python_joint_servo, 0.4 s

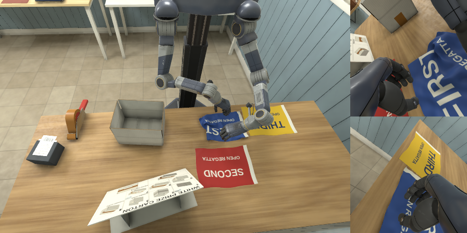R joints 1 31 -53 85 47 -74 -37, 373 123 866, 0 0 -100, 0 100 0, 31, tips 15 24 125, 21 70 125, 4 70 125, -12 70 122, -28 73 110. L joints 28 51 -55 56 75 -83 -77, 543 133 865, -1 0 -100, 0 100 0, 31, tips 15 -24 124, 21 -70 126, 4 -70 125, -12 -71 122, -28 -73 109. Torso joints 631. Base. Camera 973 -227 1745, -54 6 -84, 5 100 3
right.servo_j([0.016, 0.537, -0.923, 1.485, 0.812, -1.283, -0.644])
right.gripper.move(0.031)
right.move_thumb(0.015, 0.024, 0.125)
right.move_index(0.021, 0.070, 0.125)
right.move_middle(0.004, 0.070, 0.125)
right.move_ring(-0.012, 0.070, 0.122)
right.move_little(-0.028, 0.073, 0.110)
left.servo_j([0.496, 0.885, -0.953, 0.982, 1.311, -1.446, -1.352])
left.gripper.move(0.031)
left.move_thumb(0.015, -0.024, 0.124)
left.move_index(0.021, -0.070, 0.126)
left.move_middle(0.004, -0.070, 0.125)
left.move_ring(-0.012, -0.071, 0.122)
left.move_little(-0.028, -0.073, 0.109)
torso.move(0.631)
base.move(0.000, 0.000, 0.000)

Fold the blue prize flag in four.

right.servo_j([0.003, 0.506, -0.930, 1.418, 0.801, -1.208, -0.690])
right.move_thumb(0.015, 0.024, 0.124)
right.move_index(0.021, 0.071, 0.125)
right.move_little(-0.027, 0.073, 0.110)
left.servo_j([0.466, 0.851, -0.951, 0.917, 1.297, -1.389, -1.408])
left.gripper.move(0.030)
